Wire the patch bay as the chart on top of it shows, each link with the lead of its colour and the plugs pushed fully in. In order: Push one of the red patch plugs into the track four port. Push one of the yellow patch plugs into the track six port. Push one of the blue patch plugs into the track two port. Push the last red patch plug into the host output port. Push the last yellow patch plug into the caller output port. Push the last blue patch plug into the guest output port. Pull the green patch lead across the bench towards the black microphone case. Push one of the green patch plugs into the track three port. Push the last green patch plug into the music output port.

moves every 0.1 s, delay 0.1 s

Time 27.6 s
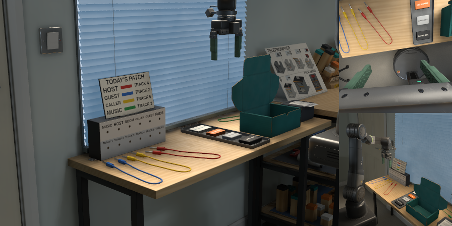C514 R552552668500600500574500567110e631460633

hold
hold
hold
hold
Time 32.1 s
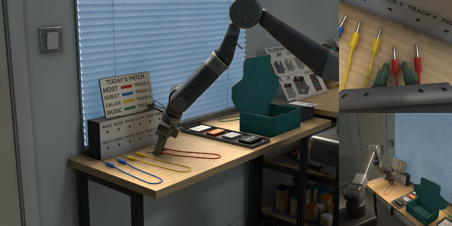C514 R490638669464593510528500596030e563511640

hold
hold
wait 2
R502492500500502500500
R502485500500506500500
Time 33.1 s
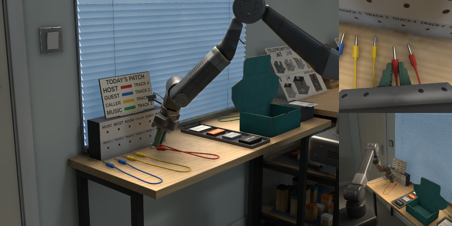C514 R489630671468593519553500585013e565507638

R490496512500516500500
R490500511500508500500
R495500507
hold
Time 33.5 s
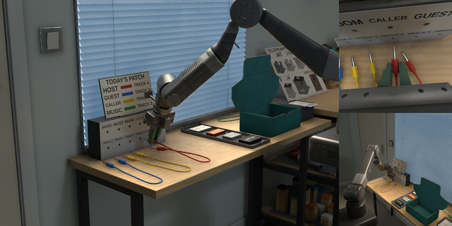C514 R485629676473593526569500572013e563511638

hold
hold
R497500503
R493501506
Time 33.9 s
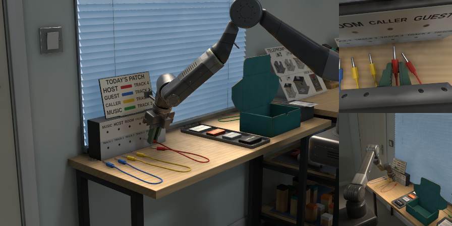C514 R484629676473593526569500573013e563511638

R493501507
R493499508
R491498510
R489498511
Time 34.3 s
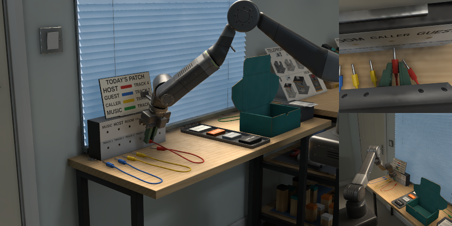C514 R480629680473593526569500573013e561515641

R490498510501500501500
R491497509502500503500
R489496510502500503500
R488496511502500503500
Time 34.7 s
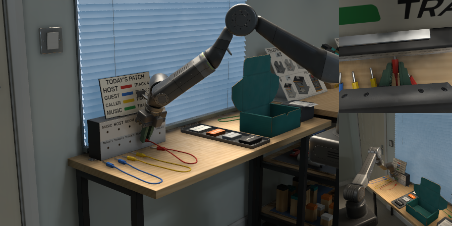C514 R477630683472592526569500573013e560517642

R491496509
R493496507
R497497502501500502500
R502498498500500501500
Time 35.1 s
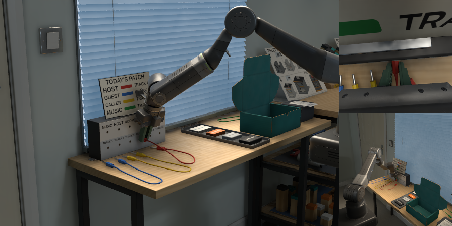C514 R476630683473593526569500572013e560519642

R503499498500500500500
R503499499500500500500
hold
hold
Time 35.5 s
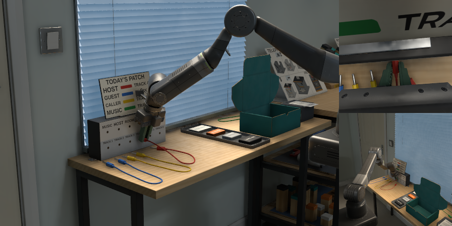C514 R476630683472593526569500573013e560518642

R502499499500500500517
hold
hold
hold
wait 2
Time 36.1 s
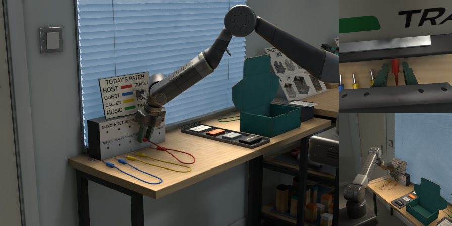C514 R476630683473593526569500573030e560518642

R502496499
R504491497
R505487488500499500500
R502486474500497500500
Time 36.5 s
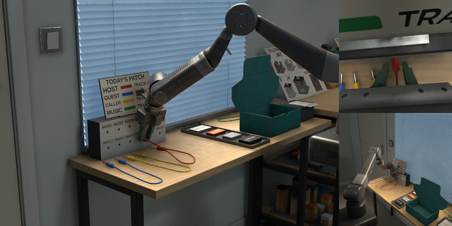C514 R477628682473593526569500573030e561516642

R498488461500496500500
R494494452500495500500
R492498451500494500500
R493500454500494500500
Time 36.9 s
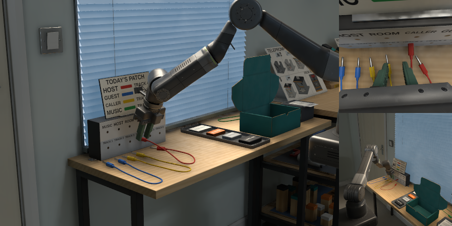C514 R476624667471593524564500577030e562512633

R494499464500495500500
R496498476500497500500
R499499488499498500500
R501499496
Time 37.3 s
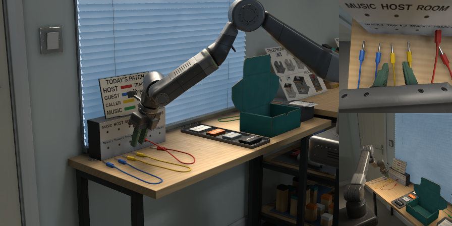C514 R472624650470593522558499581030e562513624

hold
hold
R501499500
R499503501
R497510502500501500500
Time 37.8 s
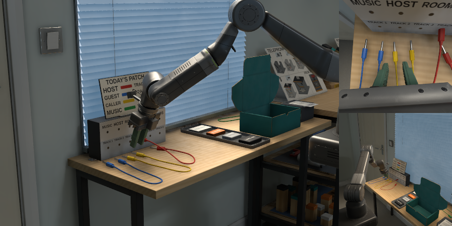C514 R472624650470593521558500582030e562513624

R495519504
R492528506
R492527507500501501500
R494519505
